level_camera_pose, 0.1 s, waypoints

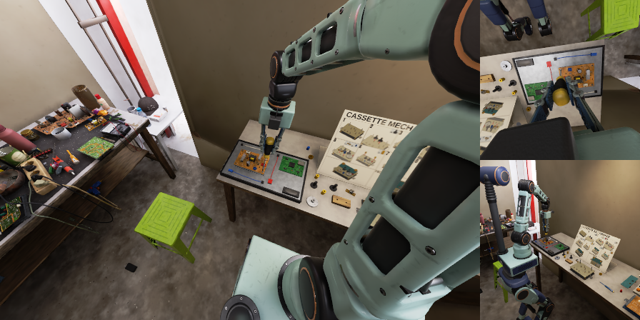R 107 451 395, -2 100 -3, -97 -1 25, 28. Base. Camera 1462, 0 80 60, 100 0 0
R527613349498600497403499525028 B500500500

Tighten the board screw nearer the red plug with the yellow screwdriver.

R527614349498600498401499516020
